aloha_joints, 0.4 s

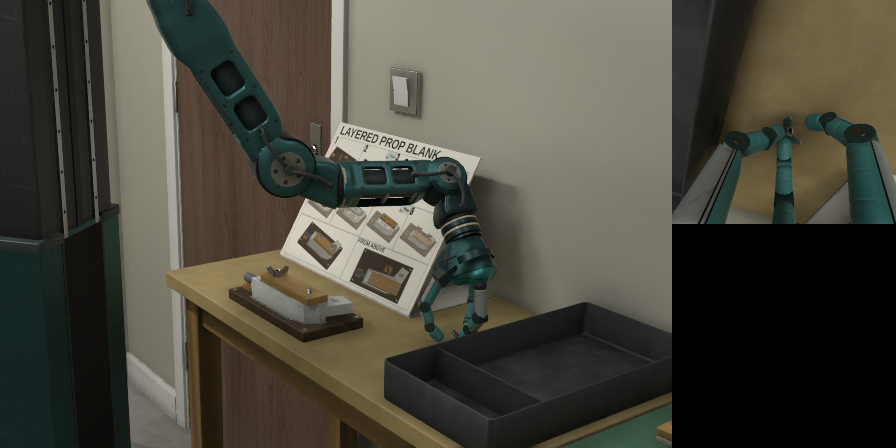R joints -32 24 64 -40 -80 -99, 496 178 24, 0 0 -100, -71 70 0, 23, tips 0 -9 153, 32 18 152, -12 7 154. Torso joints 811. Base. Camera 699 -1246 607, -27 92 -27, 96 28 1
[-0.557, 0.418, 1.121, -0.690, -1.398, -1.732, 0.15, 0.000, -0.009, 0.153, 0.032, 0.018, 0.152, -0.012, 0.007, 0.154, 0.811, 0.000, 0.000, 0.000]

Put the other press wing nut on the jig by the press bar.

[-0.554, 0.434, 1.077, -0.691, -1.377, -1.718, 0.15, 0.000, -0.013, 0.151, 0.032, 0.018, 0.152, -0.005, 0.003, 0.150, 0.811, 0.000, 0.000, 0.000]
